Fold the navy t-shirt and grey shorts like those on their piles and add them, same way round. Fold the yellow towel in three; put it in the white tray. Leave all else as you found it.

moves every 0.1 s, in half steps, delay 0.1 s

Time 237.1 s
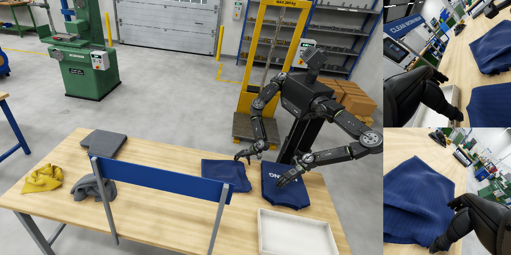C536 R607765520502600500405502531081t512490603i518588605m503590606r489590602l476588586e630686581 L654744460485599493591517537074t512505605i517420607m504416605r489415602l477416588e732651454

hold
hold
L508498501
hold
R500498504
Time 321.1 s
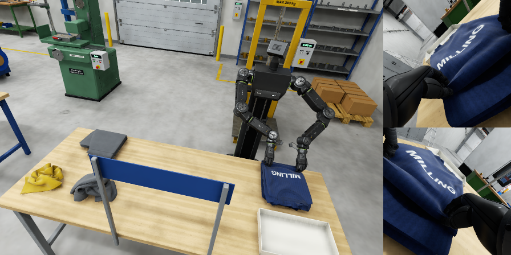C536 R658771528498600491480491402009t512541604i518562605m503562605r489556602l476555592e605703596 L705771518499600491520509598008t514456603i518436605m503435605r489444602l477443592e763700589

Rr500498500 Lr500501500
Ri500488497r500499500
Rm500493498
Rr500498499
hold
R497510506m500494499 L502508504
R497508506r500499500 L502506504
R498506504 L502504504
R496506504
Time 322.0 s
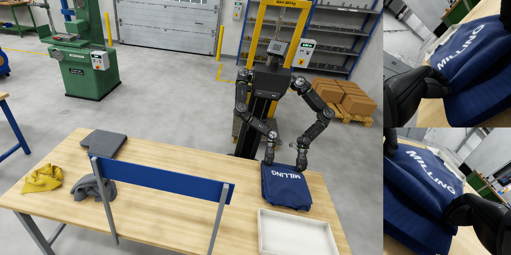C536 R658771528499600492480492402004t511543603i518560605m503560605r489556602l476556592e605702596 L705771518499600492520508598006t514455603i518437605m503436605r489444602l477442592e763699589

L499502506
R498506504
R498506504t504514494
hold
hold
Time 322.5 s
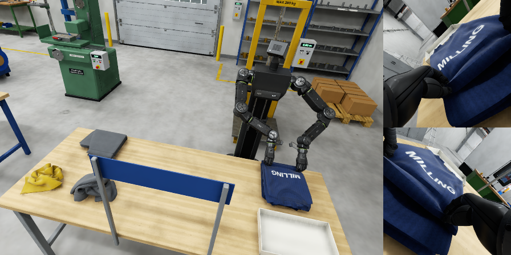C536 R658770528499600492480492402003t511544603i518559605m503560605r489556602l476556592e605702596 L705771518499600492520508598005t514455603i518437605m503436605r489444602l477442592e763699590

Rl500499500
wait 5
R498504504 L502500504
R497500506 L502498504
R497494506 L502492504500500500500
R497490506500502500500i499490498 L501488506
R497488508m500495499 L501484508
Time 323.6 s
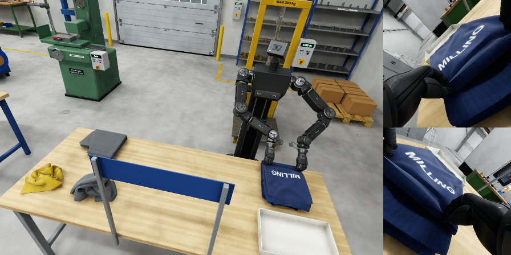C536 R658769528499600493480492402001t511544603i518558605m503559605r489556602l476555592e604702596 L705770518499600492520508598004t514454602i518438605m503438605r489444602l477442592e764699590

R497488510 L499484510
R497490512t504514494m500495499r500499500 L499488512500502500500
R499494514i500490498 L499492514
R498498518r500499500 L500496518
R500498522l501499500 L502496522
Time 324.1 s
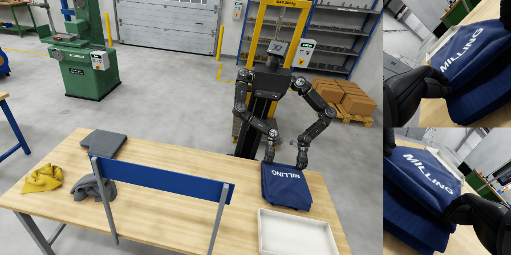C536 R658768530498600492479492403000t511545603i518557605m503559605r489555602l476555592e602702596 L706768520499600492521508598002t514454602i518438605m503440604r489444602l477442592e766698591

R498500524r500499500 L502498524
R500500524t503514493 L500498524
R500502524r500499500 L500500524
R500502522e496498500 L500502522
R498504520r500499500 L500504520
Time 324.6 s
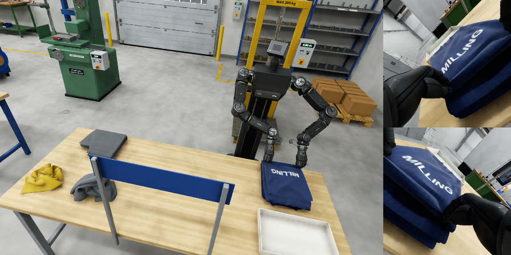C536 R659768534498600492479492403000t511545603i518557606m503559605r489554602l477554592e601703597 L706768524499600492521508597002t514454602i518438605m503440604r489444602l477442592e768697593

R498506518m500495499 L498506518
R499506516r500499500 L499506516
R499506514 L499506514
Rr500499500
hold
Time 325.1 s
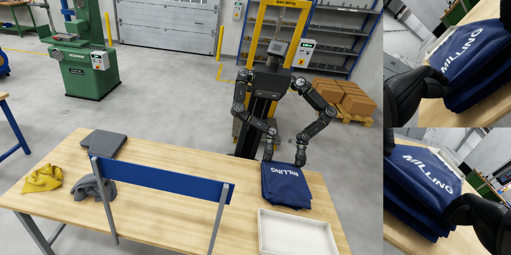C536 R659769537498600492479492403000t511545603i518557606m503558605r489553602l477554592e600703597 L706769527499600492521508597003t514454602i518438605m503440604r489444602l477442592e769698594

Rr500498500
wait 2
Rr500498499
hold
R497500506 L499498506
R499500508 L499498508500498500500
R499502510 L501500510
R499502512498500500500 L501500512
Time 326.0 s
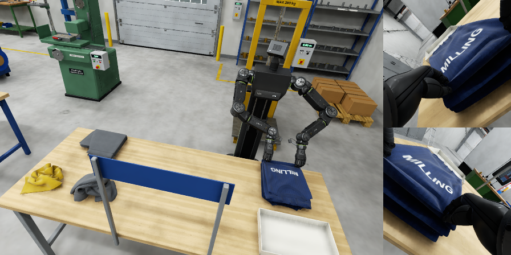C536 R659769537498600492479492403000t511545603i518557606m503558605r489550601l477554592e600703597 L706769527498600492520508598003t514454602i518438605m503440604r489444602l477442592e769698594

R499502512 L501500512498500500500
R499500512 L501500512
R499500510
hold
hold
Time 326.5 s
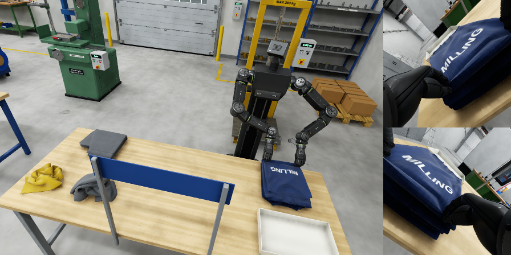C536 R659769538498600491479491403000t511545603i518557606m503558605r489550601l477554592e599704598 L706769529498600491520509598003t514454602i518438605m503440605r489444602l477442592e770698595

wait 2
Rt503512495r500501500 Lt500492496i499509499
Rt502498499i499495498m500497499r500504501l499503500 Lt499504500i499506499m500502500r500498500l500498500
Rt502484502i499500500m500501500r500508501l500507500 Lt499519502i500503500m500501501r500496500l500497500
Rt501476501i500502500r500508501l500507500 Lt499521502i500501500
Rt500477500i500503500m500502500l500505500 Lt499523500
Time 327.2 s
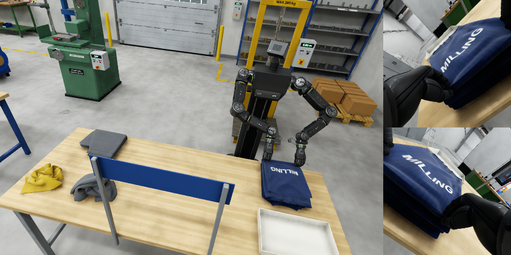C536 R659769539498600491479491403014t513531605i517557605m503559605r489557602l477560592e599704598 L707769529498600491520509598016t513469604i518440605m503441605r489441602l477439592e770698595

Rt500486499i500503500 L498498502t499513500
Rt500495500i500503500m500501500 Lt500506500
Rt500500501 Lt500501500
hold
Rt500501500 Lt500499500
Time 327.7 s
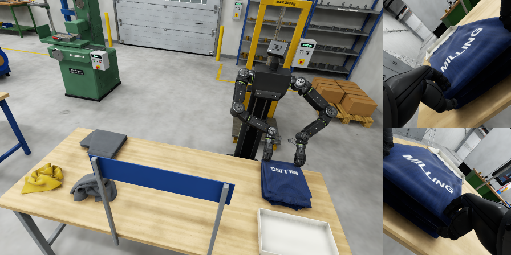C536 R659769539498600491479491403029t513519605i518560605m503560605r489559602l477562592e599704598 L707769529498600491520509598028t513481604i518440605m503441605r489441602l477439592e770698595

hold
Rm500500501
hold
Ri500500501
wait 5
Ri500500499m500500499
L496498502
hold
hold
hold
R501484506500498500500t500499500i500501500r500502500l500501500 L501484506t500501500i500499500m500499500r500498500l500499500
R501466508t500497500i500504501m499503501r500504500l500504500 L501466510t500503500i500497500m500497500r500496500l500497500
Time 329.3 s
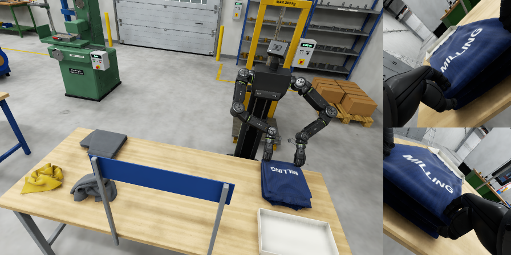C536 R659769539498600491479491403028t513519604i518560605m503560605r489559602l477562592e599704598 L706769529498600491520509598028t513481604i518440605m503441605r489441602l477439592e770698595

R499444512504498500500t500494500i500507501m499507501r500506500l500506500 L501444510504500500500t500506500i500495500m500494500r500494500l500494500
R493428511508498499500i500505500m500505500r500505500 L497430510508500501500
R475418512512498497500e459448482 L486420505514500499500
R455412510516500497500e446424477 L472414502518500498500i500499500
R427414510520500498500e428396478 L454414500520500496500
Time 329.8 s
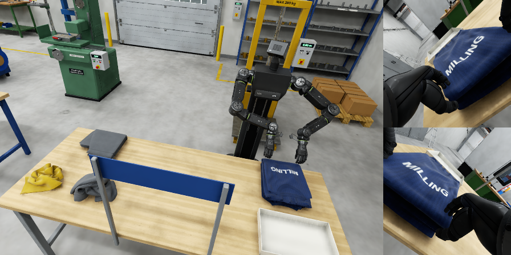C536 R658758541499600495481495402040t513513604i518566605m503566605r489566602l477568592e593697595 L706758530498600496520505598039t513486604i518435605m503435605r489434602l477433592e772692594

R405420508522500496500i500499500e415376485 L438418499520502496500
R385430506522500496500e412372496 L426430500520502496500
R375442503520500496500e410392514 L422442501518502496500
R383456502518502498500 L426458502516500495500
R402470501514502497500 L438470503512500497500
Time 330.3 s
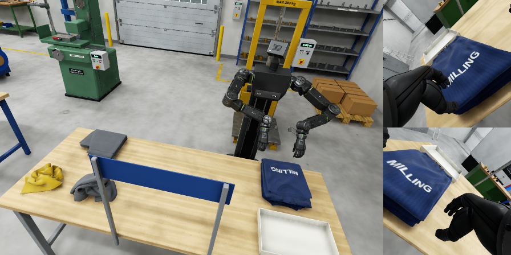C536 R639744542501600508481508402040t513513604i518565605m503566605r489566602l477568592e576675596 L694744530501600509520491598040t513487604i518435605m503434605r489434602l477433592e764691584

R436482502 L458482502
R466490503 L478490502504500498500
R488496503 L492496501
hold
hold
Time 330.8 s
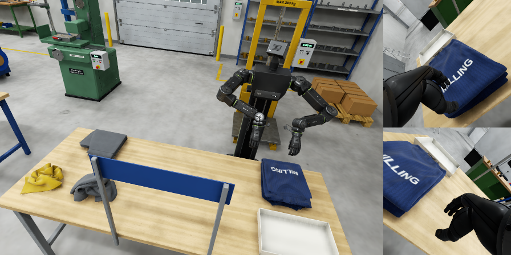C536 R628741542503599513480513403040t513513604i518565605m503566605r489566602l477568592e570673599 L687741530503599514520486597040t513487604i518435605m503434605r489434602l477433592e759691581

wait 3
R498500502
hold
hold
B500499500
B501496500
B502491500
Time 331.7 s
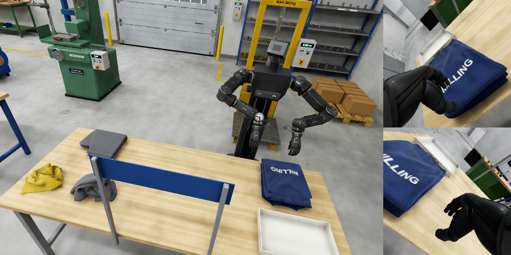C536 R628742542502599513480514403040t513513604i518565605m503566605r489566602l477568592e569673599 L687742530503599514520486597040t513487604i518435605m503434605r489434602l477433592e758691581

B502486500
R494500503 B503481500
B504477500
B505472500
B505467500
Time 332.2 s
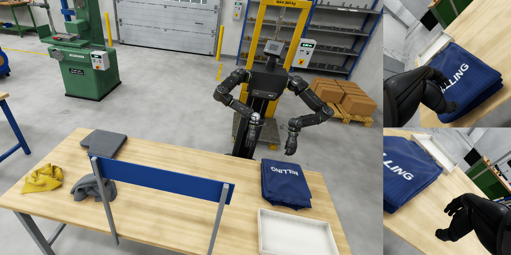C536 R619742542502599513480514403040t513513604i518565605m503566605r489566602l477568592e559673599 L678741530503599514520486597040t513487604i518435605m503434605r489434602l477433592e748691581

B506463500
B507459500
B508455500
B508451500
B509447500
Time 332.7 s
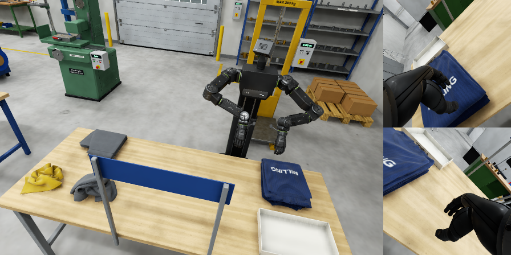C536 R598742543502599513480514403040t513513604i518565605m503566605r489566602l477568592e537673600 L657742531502599514520486597040t513487604i518435605m503434605r489434602l477433592e726691582

B510443500
B510440500
B510438500
B511435500
B512432500
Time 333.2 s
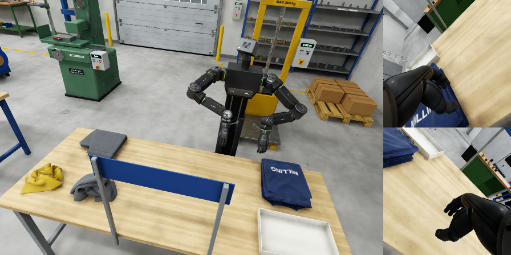C536 R567742545502599513480514403040t513513604i518565605m503566605r489566602l477568592e506673602 L626742532503599514520486597040t513487604i518435605m503434605r489434602l477433592e695691584

B512430500
B512428500
B512426500
B513425500
B513424500
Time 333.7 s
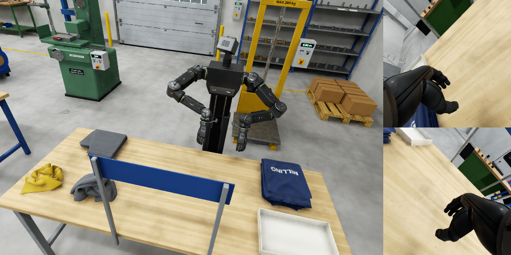C536 R530742546502599513480514403040t513513604i518565605m503566605r489566602l477568592e468673603 L589742534503599514520486597040t513487604i518435605m503434605r489434602l477433592e657691585

B513423500
B513422500
B513423500
B513423500
B513423500
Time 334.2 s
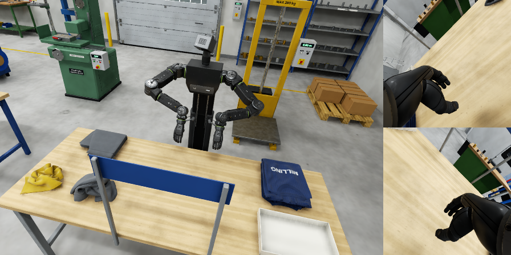C536 R490742548502599513480514403040t513513604i518565605m503566605r489566602l477568592e427673605 L548741536503599514520486597040t513487604i518435605m503434605r489434602l477433592e616691587

B513424501
B513425500
B512427500
B512428500
B512431500
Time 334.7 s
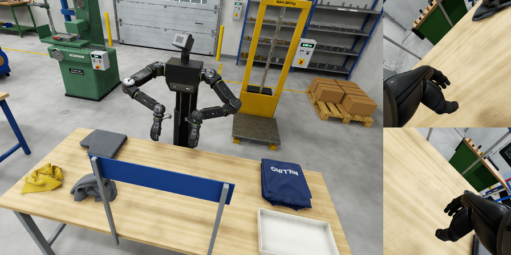C536 R450742549503599513480514403040t513513604i518565605m503566605r489566602l477568592e389673606 L509742537503599514520486597040t513487604i518435605m503434605r489434602l477433592e578691589

B512433500
B511435500
B510438500
B510441500
B509445500
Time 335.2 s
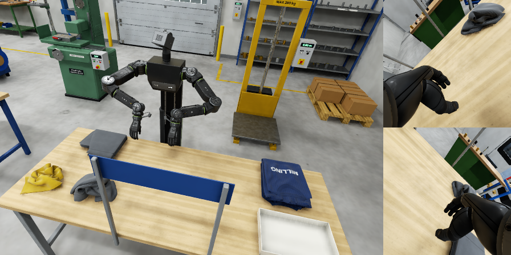C536 R416742550503599513480514403040t513513604i518565605m503566605r489566602l477568592e355673608 L475742538503599514520486597040t513487604i518435605m503434605r489434602l477433592e544691590

B509448500
B508452500
B508455500
B507460500
B506464500
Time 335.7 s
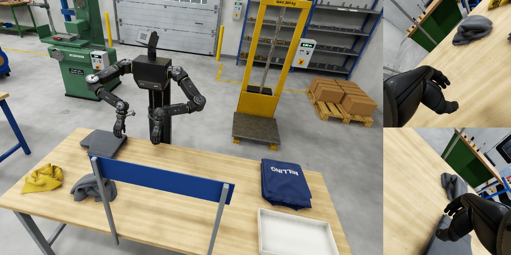C536 R391742551503599513480514403040t513513604i518565605m503566605r489566602l477568592e331673608 L449741539503599514520486597040t513487604i518435605m503434605r489434602l477433592e520691591

B505469500
B504473500
B504478500
B503482500
B502487500
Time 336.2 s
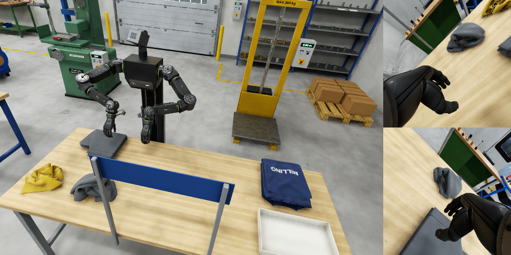C536 R376742552503599513480514403040t513513604i518565605m503566605r489566602l477568592e317673609 L435741540503599514520486597040t513487604i518435605m503434605r489434602l477433592e506691591

B501492500
hold
hold
hold
B503500504
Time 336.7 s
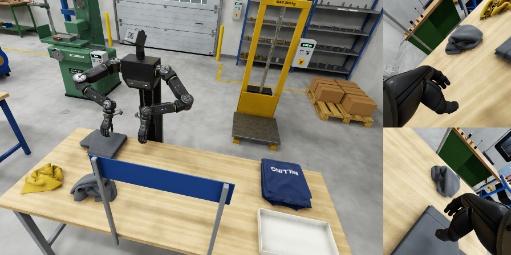C536 R373742552502599513480514403040t513513604i518565605m503566605r489566602l477568592e315673609 L432741540503599514520486597040t513487604i518435605m503434605r489434602l477433592e504691591

B510501515
B519502530
B529504545
B537505557
B544507567
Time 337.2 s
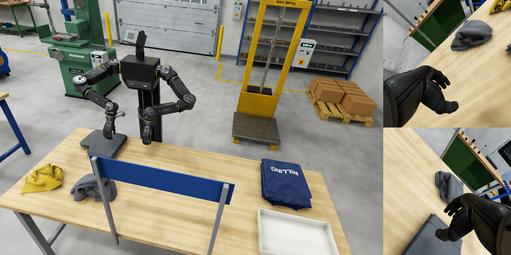C536 R384742540501599513490513401040t513513604i518565605m503566605r489566602l477568592e323673587 L444741534502599514510486598040t513487604i518435605m503434605r489434602l477433592e513691591

B548508574
B549509577
B548508576
B546508572
B542507566
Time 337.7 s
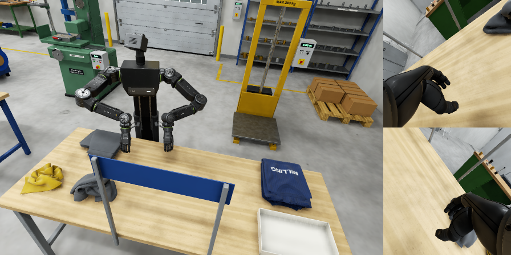C536 R422742512497599513516514402040t513513604i518565605m503566605r489566602l477568592e351673541 L482742522498599514484486598040t513487604i518435605m503434605r489434602l477433592e533691596

B536505555
B527503542
B518502527
B508501513
hold
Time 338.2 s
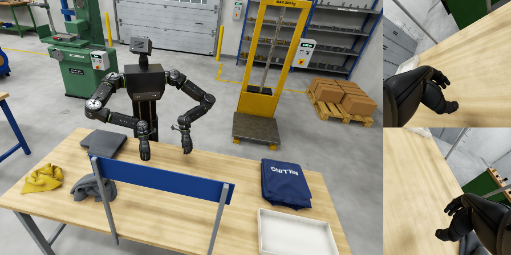C536 R448742500495599513531514406040t513513604i518565605m503566605r489566602l477568592e369673521 L506742519495599513469486594040t513487604i518435605m503434605r489434602l477433592e542691600

hold
hold
hold
hold
hold
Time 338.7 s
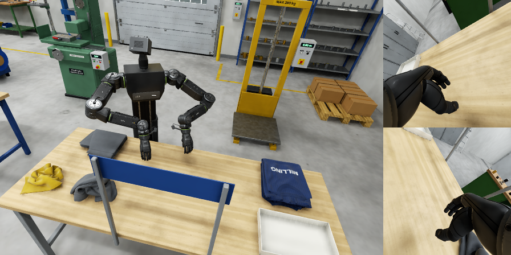C536 R448742501495599513531514406040t513513604i518565605m503566605r489566602l477568592e369673521 L505741520495599513469486594040t513487604i518435605m503434605r489434602l477433592e542691600

hold
hold
hold
hold
hold
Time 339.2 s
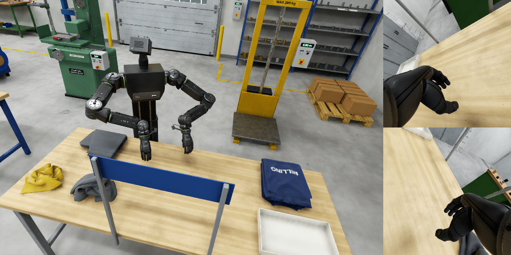C536 R448742501495599513531513406040t513513604i518565605m503566605r489566602l477568592e369673521 L505741520495599513469486594040t513487604i518435605m503434605r489434602l477433592e542691600

R486496495t500496500i500504500m500504500r500504500l500503500
R469494485498502500500
R448490471496504500500l500503500
R429488460496506498500
R412486450494508497500
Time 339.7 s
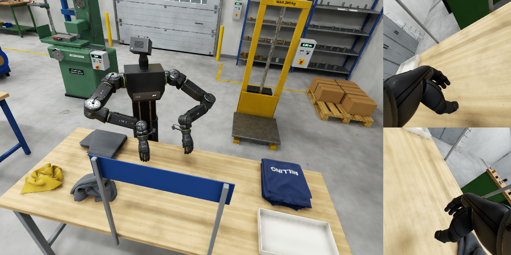C536 R444741498496599512530512405047t513509604i518569605m503569605r489570602l476571592e364672522 L505742520495599513469486594040t513487604i518435605m503434605r489434602l477433592e542691600

R400484445494508497500e420482517
R393486440494510499500
R391486438494510499500
R391488438492510499500
R391488438492508499500
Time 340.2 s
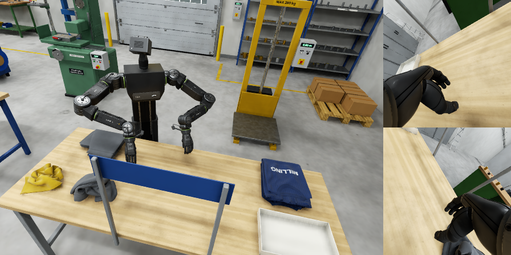C536 R424738487498600508525509403048t513509604i518569605m503570605r489570602l476572592e348670526 L505741520495599513469486594040t513487604i518435605m503434605r489434602l477433592e542691600

R391490438492508499500e437488529
R391492436492508497500
R391494436494510497500
R391494436494510497500
R391494438492510499500
